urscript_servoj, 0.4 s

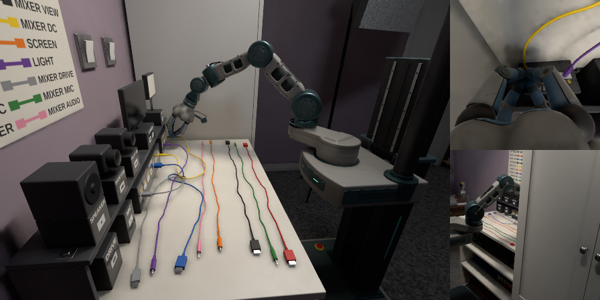R joints 63 -40 38 85 -9 26 -54, 691 -325 66, 52 -7 -85, 69 63 37, 0, tips 0 -11 158, 12 0 159, 0 7 156, -9 0 157. Torso joints 543. Base. Camera 553 721 430, -10 -91 -40, -99 10 1
servoj([1.0947, -0.7046, 0.6716, 1.4850, -0.1520, 0.4480, -0.9475])
rq_move(255)
set_thumb([0.000, -0.011, 0.158])
set_index([0.012, 0.000, 0.159])
set_middle([0.000, 0.007, 0.156])
set_ring([-0.009, 0.000, 0.157])
set_torso([0.543])
set_base([0.000, 0.000, 0.0000])

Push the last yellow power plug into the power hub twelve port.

servoj([1.0739, -0.6882, 0.6921, 1.4499, -0.1497, 0.4591, -0.9439])
set_thumb([0.000, 0.009, 0.146])
set_index([-0.016, 0.000, 0.140])
set_middle([0.000, -0.016, 0.140])
set_ring([0.016, 0.000, 0.140])
set_base([0.000, 0.000, 0.0002])
